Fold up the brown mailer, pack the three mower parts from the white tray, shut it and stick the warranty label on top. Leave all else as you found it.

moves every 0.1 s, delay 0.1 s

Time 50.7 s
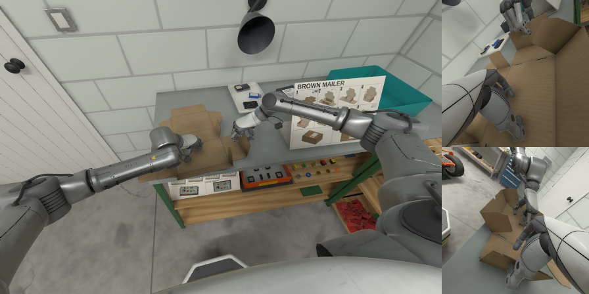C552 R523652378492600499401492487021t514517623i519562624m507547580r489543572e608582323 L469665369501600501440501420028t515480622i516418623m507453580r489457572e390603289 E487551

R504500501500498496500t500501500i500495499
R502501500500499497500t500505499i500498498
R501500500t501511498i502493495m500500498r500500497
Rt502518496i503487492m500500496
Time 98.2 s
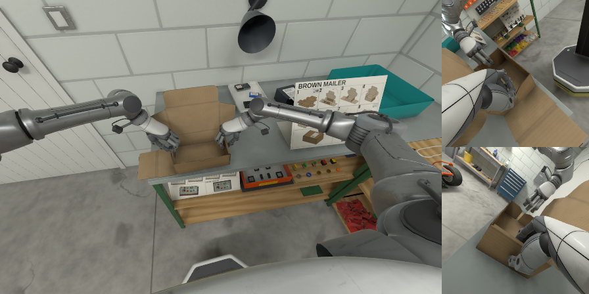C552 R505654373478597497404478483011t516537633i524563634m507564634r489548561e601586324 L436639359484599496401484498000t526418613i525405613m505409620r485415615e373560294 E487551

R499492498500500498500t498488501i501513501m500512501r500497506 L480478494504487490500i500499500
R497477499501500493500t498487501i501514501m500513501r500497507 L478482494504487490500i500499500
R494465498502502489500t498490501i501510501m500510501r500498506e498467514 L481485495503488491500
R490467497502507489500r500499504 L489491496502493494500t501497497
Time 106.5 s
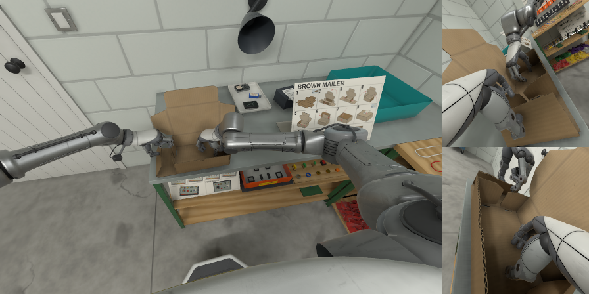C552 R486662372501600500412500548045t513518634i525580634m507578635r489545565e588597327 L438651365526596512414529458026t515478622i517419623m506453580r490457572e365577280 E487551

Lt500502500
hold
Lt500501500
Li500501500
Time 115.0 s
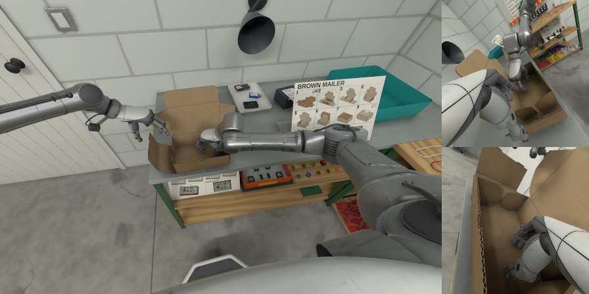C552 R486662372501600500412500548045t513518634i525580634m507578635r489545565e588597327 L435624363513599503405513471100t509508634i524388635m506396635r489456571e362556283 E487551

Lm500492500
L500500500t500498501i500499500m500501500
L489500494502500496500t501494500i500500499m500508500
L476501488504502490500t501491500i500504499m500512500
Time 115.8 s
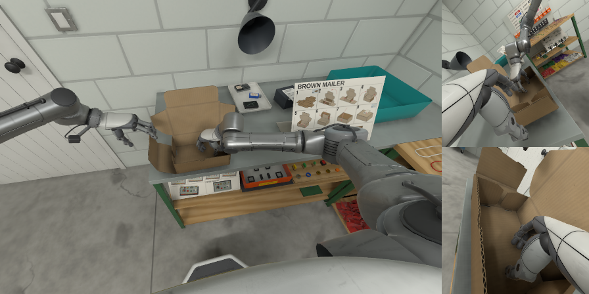C552 R486662372501600501412500548045t513518634i525580634m507578635r489545565e588597327 L422627357532594509409533476079t511498634i525400636m506406635r489456571e356568270 E487551

L479515496502502490500t501491500i500511500m500511500e502522493
L492506499t502490500i500510500m500507500
Lt502489500i500510500m500505500
Lt502489500i500505500m500504500
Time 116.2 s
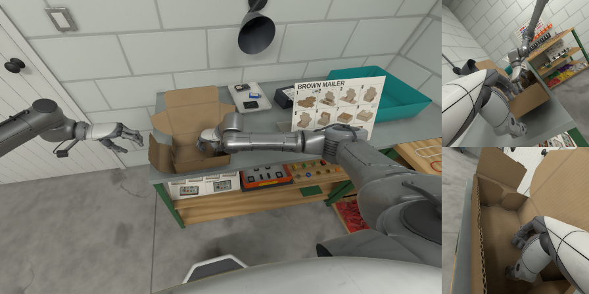C552 R486662372501600500412501548045t513517634i525580634m507578635r489545565e588597327 L414632356543589511413545479055t512488634i525414636m506418635r489456571e356573267 E487551

Lt501491500i500505500
Lt500496499i500504499m500504499
Lt500501500i500501500m501500500
L501502500t500499500i500501500
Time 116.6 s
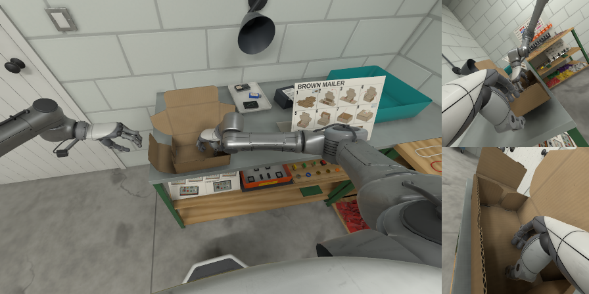C552 R486662372501600500412500548045t513518634i525580634m507578635r489545565e588597327 L414632356543590511413544479040t514478634i525421635m506423635r489456571e356573268 E487551

L503519501500500499500t500493500i500503500m500502500
L506538502500500498500t500500501i501500500m500499500
L515534503500500498500t500500501i501500500m500499500
L524514505500500498500t500502500i500499500
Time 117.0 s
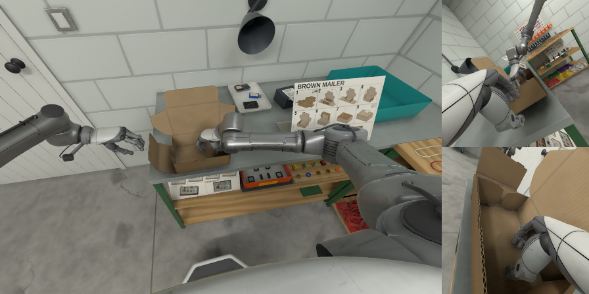C552 R486662372501600501412500548045t513518634i525580634m507578635r489545565e588597327 L416642356545589511414546479038t514477634i526422635m507422635r489456571e360581269 E487551

L529498506e506501509
L530492506500499499500e504497510
L528494506501499498500e505501509
L527498506501500496500
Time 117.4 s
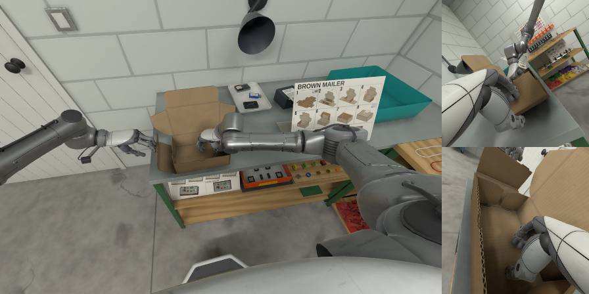C552 R486662372501600500412500548045t513518634i525580634m507578635r489545565e588597327 L428642358547588511415548479039t514477634i525422635m507422635r489456571e362582273 E487551

L526504506501500496500
L525509505
L524510505
L525510506500500502500
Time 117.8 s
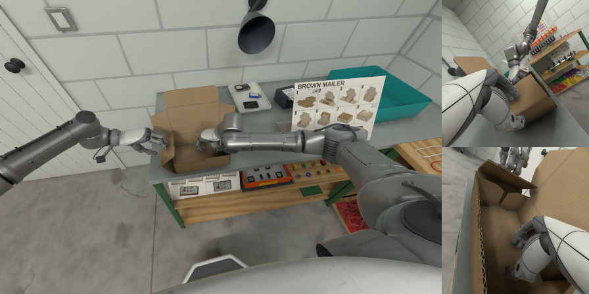C552 R486662372501600500412500548045t513518634i525580634m507578635r489545565e588597327 L439643361551585512417552480039t514477634i525422635m507421635r489456571e366586276 E487551

L524507506499500504500e509496515
L522504505498500506500e507488517
L521503505498500509500
L520503504497500511500
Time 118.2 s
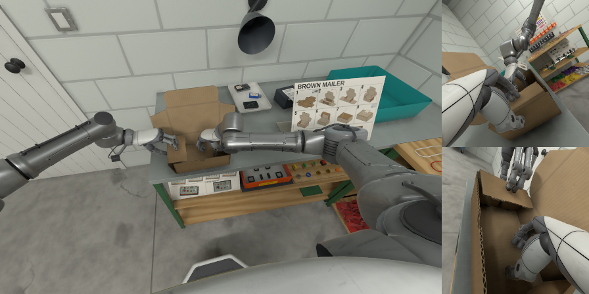C552 R486662372501600500412500548045t513518634i525580634m507578635r489545565e588597327 L448646363545589510414546479040t514477634i525422635m507421635r489456571e369583283 E487551

L516507504497500514500m499500501
L511511503496500516500t500499500
L507514502496500517500
L504516501496500516500m500501500e516476525
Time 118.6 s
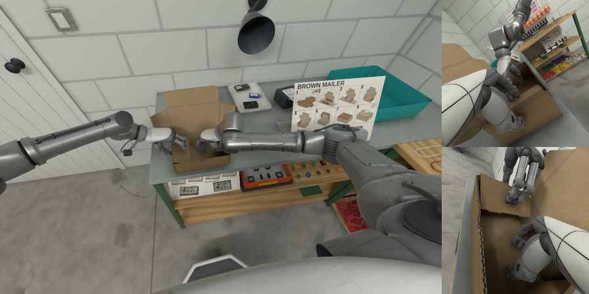C552 R486662372501600501412500548045t513518634i525580634m507578635r489545565e588597327 L453650364525597506406526477042t514480634i525422635m506420636r489456571e374572292 E487551

L502512501497500510500t501496500
L501505501499500504500
L500502500t501495500m500501500
Lr500501501
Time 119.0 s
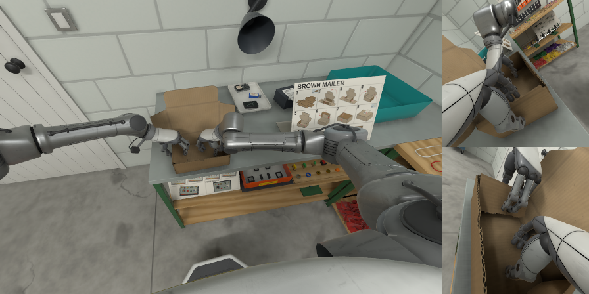C552 R486662372501600500412500548045t513518634i525580634m507578635r489545565e588597327 L453653364513599503404513477042t514479634i525421635m506421636r489456571e376568296 E487551

Lm501502499
Lt501497499
Lt500498499i500504500
L499501500500500500500m500501500
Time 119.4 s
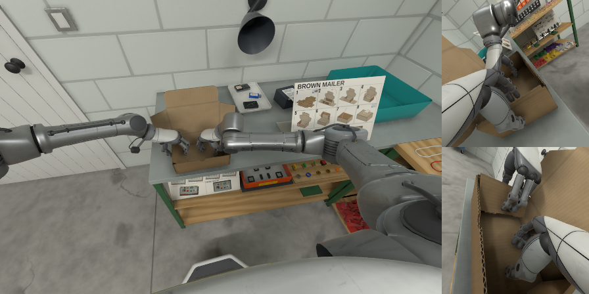C552 R486662372501600500412500548045t513518634i525580634m507578635r489545565e588597327 L453654364513599503404513477041t514479634i525422635m507421635r489457571e376568296 E487551

L498501499500500501500t500496500i500501500
L498501499t501483497i499505499m499507498r500499498
L498501500t502472493i499511497m499512496r500500497
L498500500499500501500t503468490i499515496m499515495r500500497
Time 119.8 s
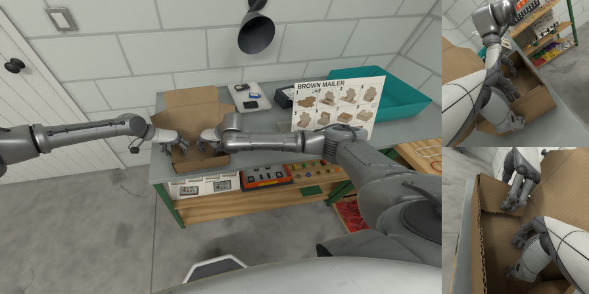C552 R486662372501600500412500548045t513518634i525580634m507578635r489545565e588597327 L452654363512599503404512477035t514476634i525425635m507424634r489456571e376567296 E487551

L497500500t502469490i499511497m500511496r500500497
L497500500t503467489i499509498m500510497r500500497
L496500500t503467489r500500497
L496500499t502467489i499508499m500507499r500500497
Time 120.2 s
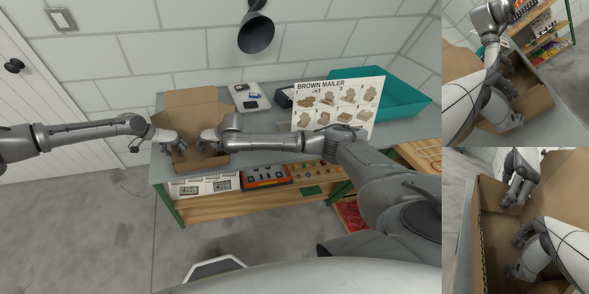C552 R485662372501600500412500548045t513518634i525580634m507579635r489545565e588597327 L452654363510600502403510478022t515471634i525434633m507433632r489452570e376567296 E487551

L495500499500498499500t502468488i499507498r500500497
L495500499499498500500t502469488r500500497
Lt502467487i499512496m499512496r500500497
Lt501469488i499513496r500500498
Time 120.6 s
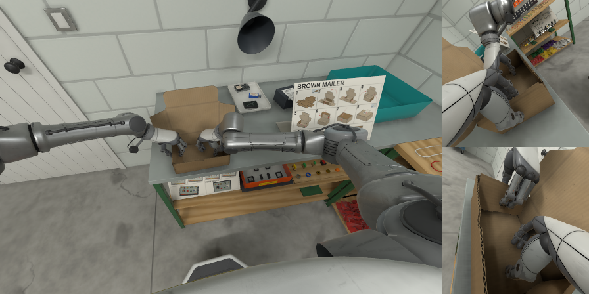C552 R485662372500600500412500548045t513518634i525580634m507579635r489545565e588597327 L451654363508600502403508478019t516468633i525433634m507432634r488450567e376566296 E487551

Lt501470488m499513495
Lt501470489i498514496m499514495r500501499
Lt500470488m499514494
Lt500470488
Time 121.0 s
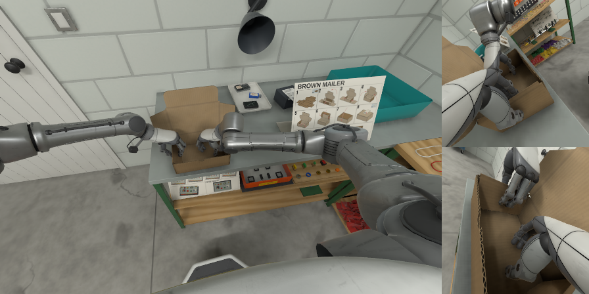C552 R486662372501600500412500548045t513518634i525580634m507578635r489545565e588597327 L450654363509600502403509477015t516465633i525434635m507433635r488450565e376566296 E487551

Lt500471488r500502499
Lt500471488
Lt499471488
Lt499471488r500501499
L499500500500500499500t499471488
L498500499501500494500t498471488r500501499
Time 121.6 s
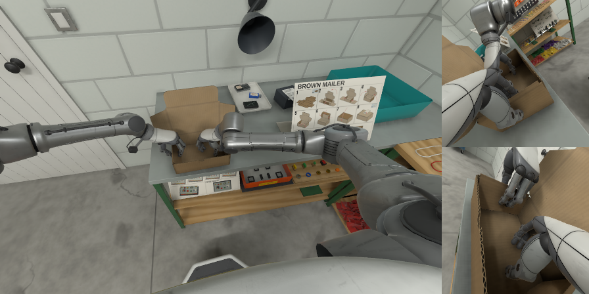C552 R486662372501600500412500548045t513518634i525580634m507578635r489545565e588597327 L450654363509600502403509477015t516465633i525434635m506434635r488452563e376566296 E487551

L496499499503499488500t498471489r500501498
L495499499504499484500t498471489
L495498499503499484500t498472489
L496499499502499489500t497472488r501501499
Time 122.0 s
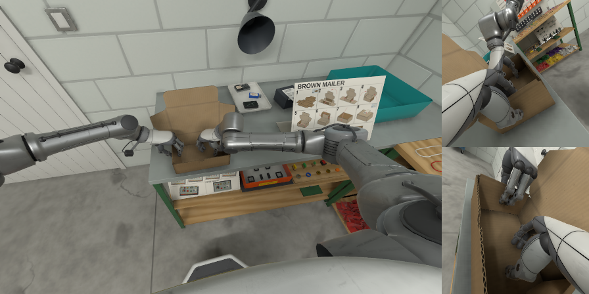C552 R486662372501600500412500548045t513518634i525580634m507578635r489545565e588597327 L450653363528596507407529478014t516464633i525434635m506434635r488452561e372578288 E487551

Lt497471488i498515495m500516493
L499499500500500498500t497471488
Lt497471488r500501499
L499502499t497471488m498515493
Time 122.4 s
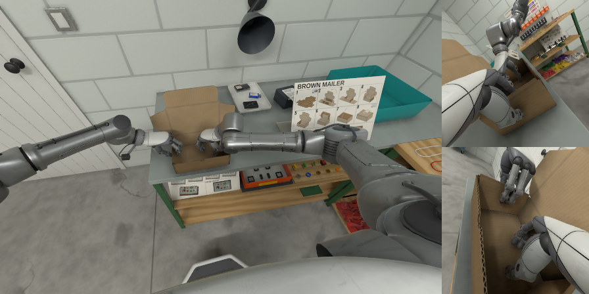C552 R486662372501600500412500548045t513518634i525580634m507578635r489545565e588597327 L450653363532594508408533478013t516464633i525435635m508434635r489453561e371580286 E487551

L499506499t496471488e502503501
L499509499t496471488
L499512499498499501500t496471488
L499516499497499502500t503470487
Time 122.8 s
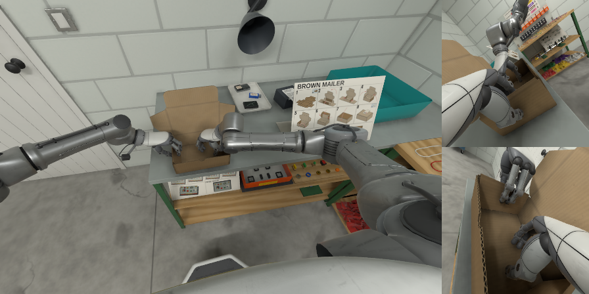C551 R486662373501600501412500548045t513519634i525581635m507579635r489545565e588597328 L449653364532594509408533479013t516464633i525435635m507435635r489452561e371579288 E487551

L499519499497500504500t503470487
L499522499496500506500t503470487
Rt500504500i500499501 L500525499495499506500t503471488
Rt500504500r500500501 L500525499495499504500t503471488
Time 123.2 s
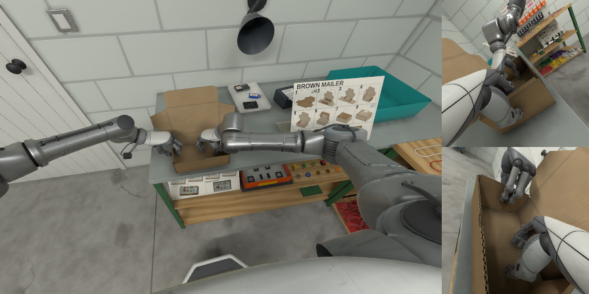C551 R486662374501600501412500548045t513519634i525581635m507580635r489545565e587598329 L449654365523597509405525479005t517462633i524442633m506441633r489452561e372575292 E487551

Lt503472489m500507496
Rm500501500 L500523499495499498500t503473489
Rt500503500r500500501 Lt503473489
Rt500502500 Lt503473489
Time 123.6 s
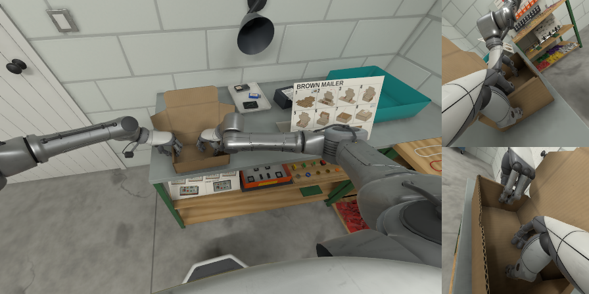C551 R486662374500600501412499548045t513519634i525581635m507580635r489545566e587598329 L449655365520598509405521479004t517461632i524441633m507441633r489452561e373574293 E487551

R502515499m500501500r500499502 L500522499t503473489
R501497499 L500518499496499498500t503473489
R501475499t500503500 L500513500497499499500t503473489
R499453501t500499501i501500500m500501500r500500504 L501507500498499499500t503473489
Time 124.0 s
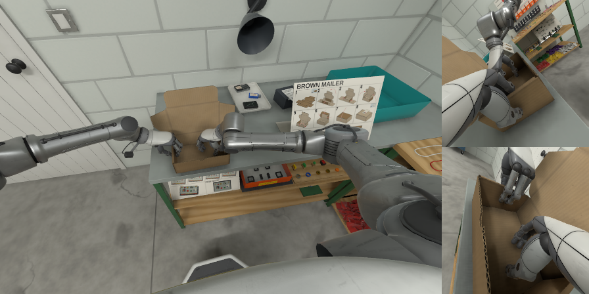C551 R486660372500600500412500548044t514521634i525581636m507581635r489544568e589595328 L449654364519598509404521479004t517461632i525441633m507440633r489452561e372573291 E487551

R500443500 L501502500499499500500t503474489e502498502
R506452498500501500500i500501500 L501500498t502475489e501498501
R506474497 Lt502475490m499510495e502503501
R503492497 Lt502476489i498511495
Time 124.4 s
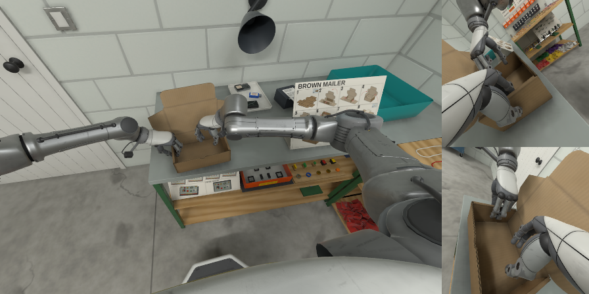C552 R488640371500600501413500549046t513520634i526581636m507582635r489544571e594586330 L449654363518598509404520479004t517459632i525439634m507439634r489453561e372571290 E487551

Lt502476489
Lt502476489
Lt502476489
R507492497500501500500 L497499504500499500500t502476489
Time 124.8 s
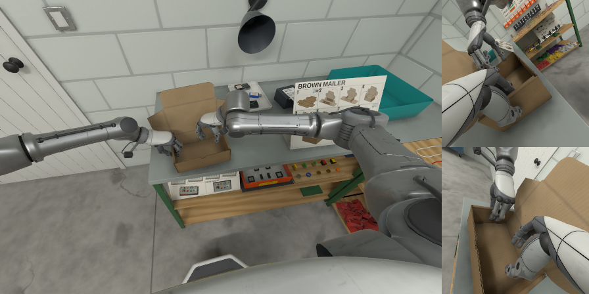C552 R488639371500600500413500549046t513520634i525581636m507582635r489544571e594585330 L449654362519598508404520478004t517459632i524438634m507439634r489453561e372571290 E487551

R518480495500504500500 L492499513500498500500t502476489
R532479492500507500500 L489499520500497500500t502476489
R545489490500509500500 L488499521500496500500t502477490
R552496489500510500500 L488499521500496500500t502477490i498513495
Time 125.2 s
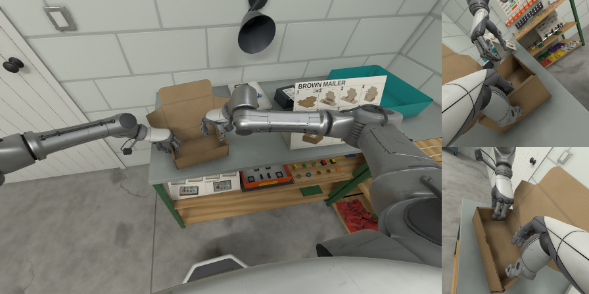C552 R500632368500600501417499556046t513520634i525581636m507582635r489544571e606581324 L445654370518598509405520475004t517458632i524438634m507439634r489453561e375573291 E487551

R554500488499511500500 L487500522501496500500t502477490m499511494
R554500488499511500500 L487500522501496500500t502477490e513506510
R554500488500511500500 L486500522500497500500t502477490e515505511
R554500488500511499500 L487499522500497500500t501477490e516506512
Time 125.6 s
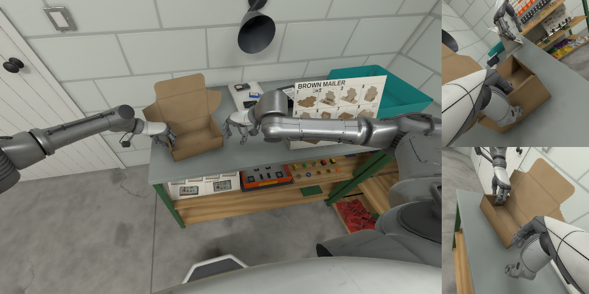C552 R520632363500600501426499568046t513520634i525581636m507582635r489544571e624577310 L440654379517598510407520470004t517458632i524438634m506439634r489453560e379575295 E487551

R554500488499512499500 L487499522500496500500t501477490e517507511
R553499488499512500500 L487499522501496500500t501477490e518506512
R553500488500511500500 L487500521501496500500t501477490e519505512
R541500490500508499500 L490499516t501477490
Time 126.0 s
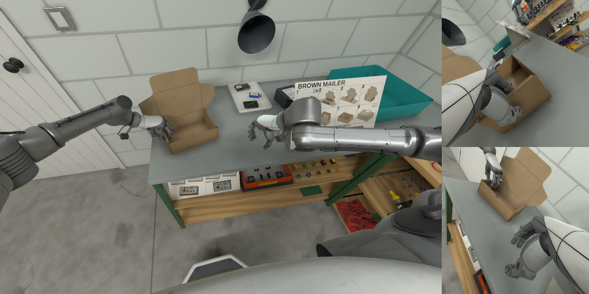C552 R546632358499600501441499581046t513520634i525581636m507582635r489544571e638566294 L434654390517598511408520465004t517458632i524438634m506439634r489453560e385577299 E487551

R520499495 L495499507t501477490
L498500501500499500500t501478490
L499500499t501478490
Lt501478490
